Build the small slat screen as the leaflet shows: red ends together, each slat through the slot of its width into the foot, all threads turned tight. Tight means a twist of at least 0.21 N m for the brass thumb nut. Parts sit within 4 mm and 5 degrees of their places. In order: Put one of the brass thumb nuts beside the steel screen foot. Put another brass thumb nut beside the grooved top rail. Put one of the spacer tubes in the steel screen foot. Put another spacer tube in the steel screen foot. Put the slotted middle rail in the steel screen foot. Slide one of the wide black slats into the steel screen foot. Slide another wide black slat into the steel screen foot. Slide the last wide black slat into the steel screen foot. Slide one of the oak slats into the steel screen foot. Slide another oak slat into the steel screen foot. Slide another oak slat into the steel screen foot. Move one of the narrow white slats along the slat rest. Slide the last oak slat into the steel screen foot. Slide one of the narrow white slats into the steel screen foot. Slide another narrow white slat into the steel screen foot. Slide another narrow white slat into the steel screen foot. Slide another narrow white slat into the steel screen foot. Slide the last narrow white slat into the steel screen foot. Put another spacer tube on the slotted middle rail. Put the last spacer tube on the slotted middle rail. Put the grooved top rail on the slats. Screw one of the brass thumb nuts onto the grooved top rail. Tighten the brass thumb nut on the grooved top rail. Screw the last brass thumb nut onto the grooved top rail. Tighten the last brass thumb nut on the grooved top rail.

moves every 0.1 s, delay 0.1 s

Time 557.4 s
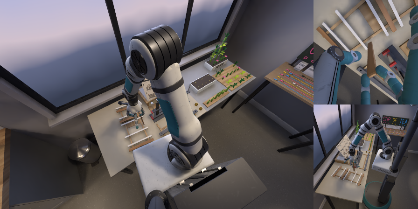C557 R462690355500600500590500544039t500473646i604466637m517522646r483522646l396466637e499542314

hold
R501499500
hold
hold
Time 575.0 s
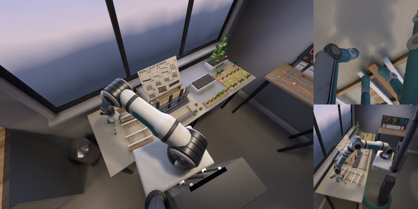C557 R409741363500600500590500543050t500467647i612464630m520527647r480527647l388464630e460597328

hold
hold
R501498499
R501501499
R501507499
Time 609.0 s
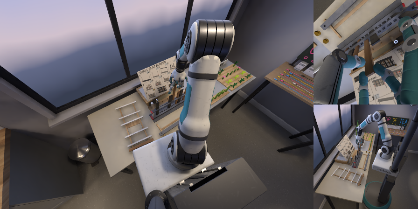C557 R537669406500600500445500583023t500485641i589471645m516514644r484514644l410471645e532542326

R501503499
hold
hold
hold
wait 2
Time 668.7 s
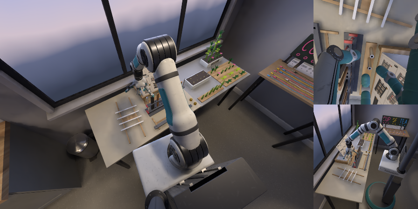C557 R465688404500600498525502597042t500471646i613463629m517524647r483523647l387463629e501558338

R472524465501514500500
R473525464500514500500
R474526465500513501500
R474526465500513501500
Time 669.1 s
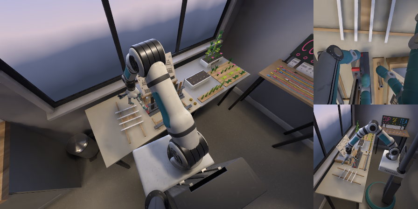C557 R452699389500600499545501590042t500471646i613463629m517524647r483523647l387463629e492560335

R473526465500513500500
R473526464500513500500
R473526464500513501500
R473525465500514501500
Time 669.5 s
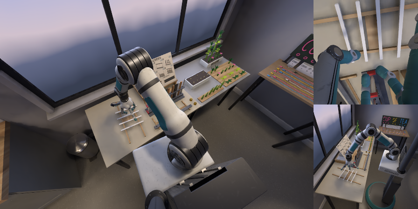C557 R439712373501600499562500579042t500471646i613463629m517524647r483523647l387463629e482565331

R474525465500514501500
R474526465500513500500
R473526465501513500500
R473526465501513501500
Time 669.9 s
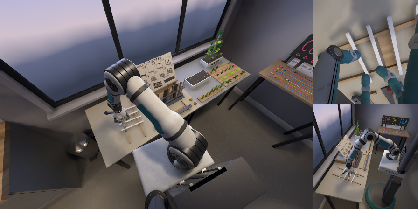C557 R427724357501600499577500564042t500471646i613463629m517524647r483523647l387463629e470572327

R475527467500513501500
R480529472500513501500
R488528483500511501500
R497523494500508500500
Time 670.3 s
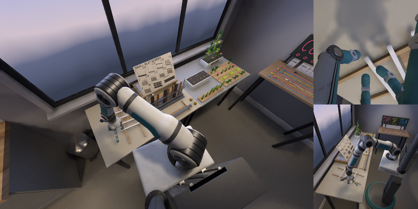C557 R417737344500600500588500547042t500471647i613463629m517524647r483523647l387463629e460583320

R501512499
hold
R500498500500500501500
hold
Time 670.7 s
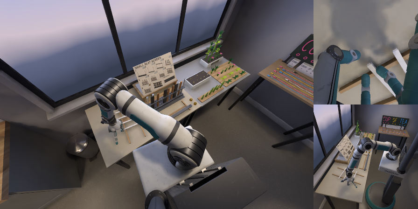C557 R416742344500600500590500543042t500471647i613463629m517524647r483523647l387463629e458588320

R501499500
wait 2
R502499500
hold
R502498500
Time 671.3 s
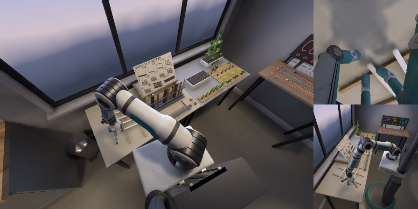C557 R416742344500600500590500543042t500471647i613463629m517524647r483523647l387463629e458588321

hold
hold
hold
R502505499500499500500
R503511498
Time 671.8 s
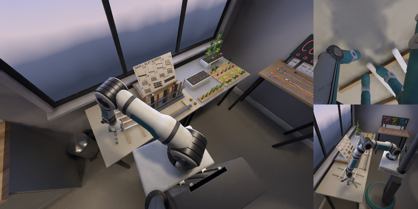C557 R416741344500600500590500543042t500471647i613463629m517524647r483523647l387463629e458588321

R502514498500499500500
R502513498t500501500m499499500r501498500
R502508499t500505500m497496500r503496500
R501503499t500508500m495493500r505493500
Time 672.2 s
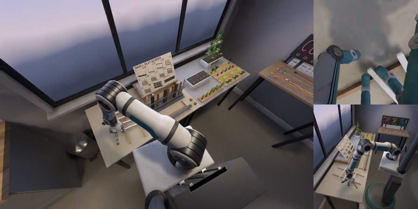C557 R417747343500600500590500544042t500471647i613463629m517524647r483523647l387463629e456593321

R501500500t500505500m497496500r504496500
Rt500505500m497496500r504495500
Rt500501499m499499499r501499499
R501499499t500501499i498501501m499498499r502498499l502501502
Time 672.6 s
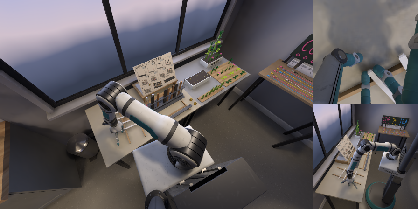C557 R417748343500600500590500544028t500478647i613463629m513518647r487517647l387463629e456594321

Ri497501502l503501503
Ri497501503r501499499l503501503
R501496500i497501503l503501502
R501491500i495501504
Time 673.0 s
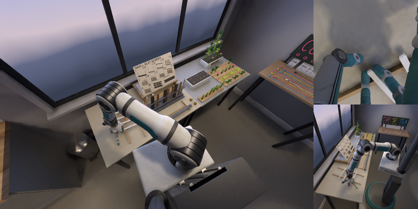C557 R417748343500600500590500544026t500479646i610464631m514517646r488516647l389464631e456594321

R503480500t500501500i497501502m498500499l501501501
R505470501i498501502l503501502
R509461503l503501503
R514455506
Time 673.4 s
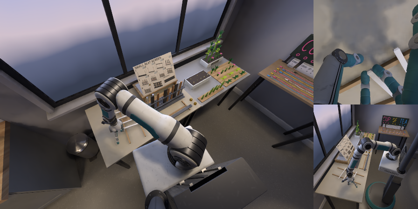C557 R417742343500600500590500544025t500480646i606465635m513516646r487516646l391465633e458587320

R520452509i501500499
R526453512500500500500i502499498l500500499
R531456514l498499498
R535460516i499500501l499500499
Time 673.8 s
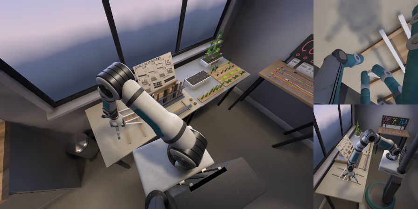C557 R426720348499600500590500544025t500480646i607466635m513517646r487516646l394466636e468569320

R537465517l501500501
R538470517i499500501
R538474517i501500499
R535477516
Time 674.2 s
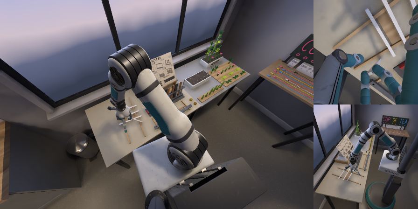C557 R439706354499600500590501544025t500480646i607465635m513517646r487516646l394466635e482555320

R529478513
R523478510
R515479507
R510482503i503499497
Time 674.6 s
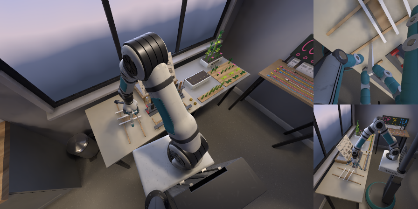C557 R454695361499600500590500544025t500480646i605466636m513517646r487516646l395466636e493548319

R505490501
hold
R501499500
hold
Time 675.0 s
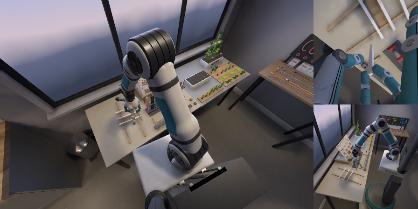C557 R456690363500600500590500544025t500480646i604466637m513517646r487516646l395466636e496545318

hold
hold
hold
hold
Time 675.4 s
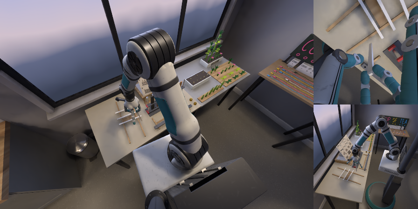C557 R456690363500600500590500544025t500480646i604466637m513517646r487516646l395466636e496545318

hold
hold
hold
hold
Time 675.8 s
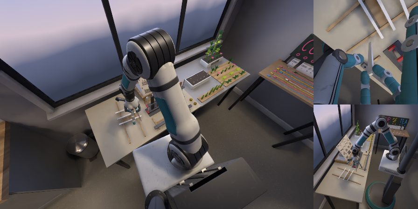C557 R456690363500600500590500544025t500480646i604466637m513517646r487516646l395466636e496545318

R503499501500499500500t500501499m498499499r502499499
R506498502500497500500t500504498i503499497m496496498r504496498l501501501
R511495505500495500500t500506497i500500499m495495497r505495497l504501503
R516493508500493500500i499500501l506502504
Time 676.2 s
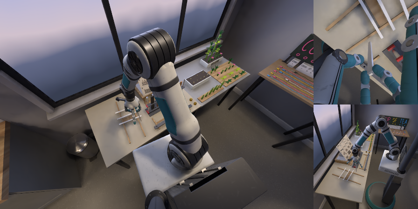C557 R457690363500600500589500546023t500482645i604467637m513516645r487515646l395466636e497545318

R522492511500490500500i499500501m496497498l506502504
R527491514500487500500l506502504
R531489517500485500500i499500501l506502504
R533487519500484500500
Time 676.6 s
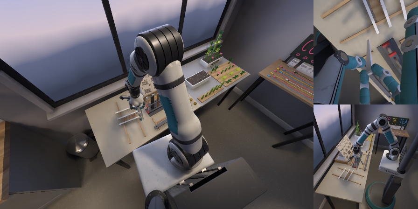C557 R466687368500600500581500559016t500486642i601467639m512513644r488512645l402468641e502543318

R535487519500483500500
R535488520501483500500
R535487520501483500500
R535487519500483500500i499500500
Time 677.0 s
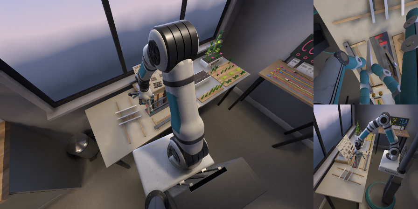C557 R478682376500600500566500575016t500487642i600467640m512513644r488512645l406469643e510541319

R536487520500482499500
R536487520500482499500i498501501
R535487519500483500500i496502503
R535488519500483500500i495502503
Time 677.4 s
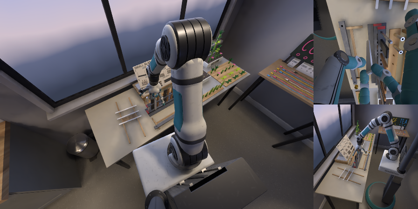C557 R496676386500600500540500592016t500487642i598468641m512513644r488512645l406469643e517539320

R535488520501483499500i497501502
R535487520501483499500
R535487519500482500500i499500500
R535488519500482500500i499500500
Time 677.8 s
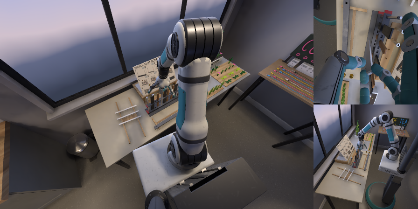C557 R509671394500600500518500598016t500487642i594469643m512513644r488512645l406469643e523539321

R534488520500483499500
R533487520500483499500i498501501
R531488520500483500500i497501501
R527489520501483500500
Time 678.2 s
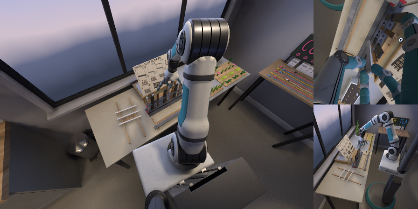C557 R526665405500600500487500599016t500487642i593470643m512513644r488512645l406469643e528541324

R521490522501483499500i497501501
R514492522500483499500
R507494521500485500500
R502496519500487500500
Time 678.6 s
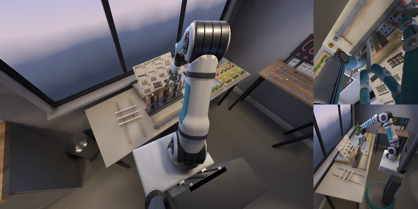C557 R535661415500600500462500592016t500487642i589471645m512513644r488512645l406469643e532544329

R498497516501490500500
R495498512501493500500
R496498507500495500500
R498499504500497500500
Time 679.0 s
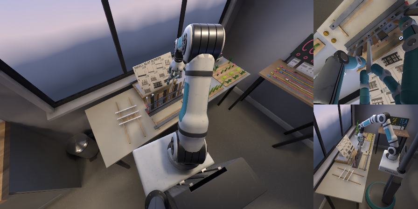C557 R535660422500600500448500586016t500487642i589471645m512513644r488512645l406469643e532547333

R499499501
hold
hold
hold
